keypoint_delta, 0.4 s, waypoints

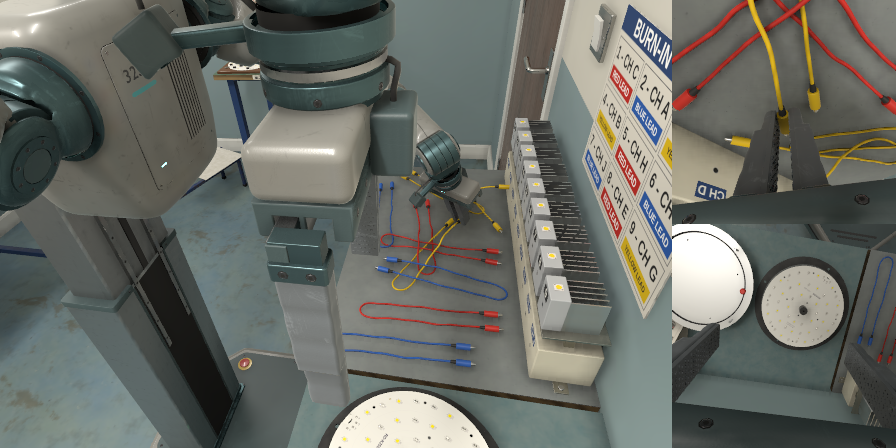R -13 247 215, 0 100 0, 21 0 98, 128. L 244 674 835, 32 90 31, -68 0 73, 11. Base. Camera 720, -6 62 78, 100 9 0

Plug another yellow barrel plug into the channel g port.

R500500500 L486422441534499469509499478 B500500500
